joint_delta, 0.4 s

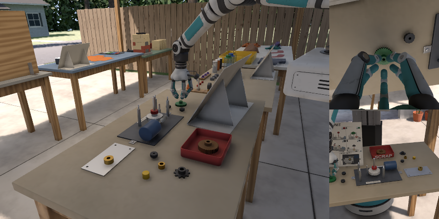R joints 13 71 57 0 52 -48, 735 -148 56, 0 0 -100, 81 58 0, 30, tips 0 -23 147, 21 -7 146, 13 19 146, -14 19 147, -21 -7 146. Torso joints 832. Camera 44 775 438, 61 -70 -37, -76 -65 -3

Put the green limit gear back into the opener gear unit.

R501532476500491499496t500503500i498502500m498498500r502497500l502500500
